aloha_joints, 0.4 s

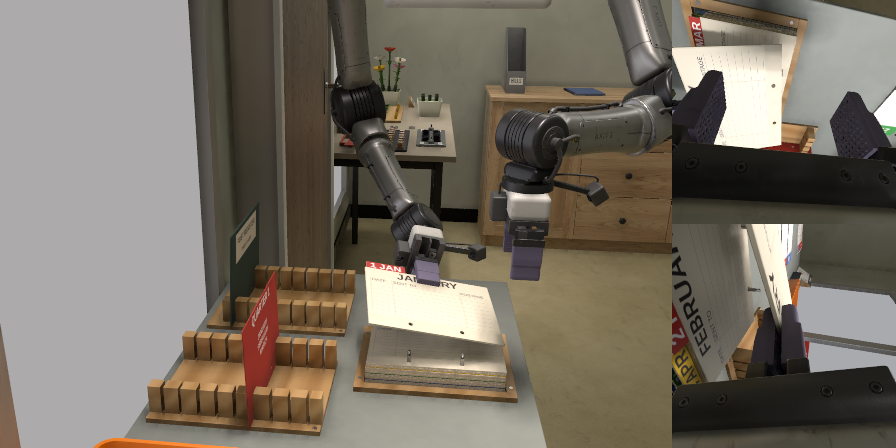R joints -19 -3 -23 78 42 26 32, 352 -58 120, 97 10 -20, 17 22 96, 3. L joints 33 16 -56 86 35 -93 -40, 472 69 216, 0 0 -100, 100 -3 0, 94. Torso joints 600. Camera 1449 -102 593, -94 -9 -32, -10 100 0
[0.571, 0.276, -0.980, 1.497, 0.618, -1.622, -0.706, 1.00, -0.338, -0.053, -0.405, 1.361, 0.735, 0.452, 0.557, 0.03, 0.600]

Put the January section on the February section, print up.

[0.570, 0.276, -0.980, 1.497, 0.619, -1.622, -0.706, 1.00, -0.230, -0.107, -0.463, 1.092, 0.759, 0.718, 0.780, 0.04, 0.600]
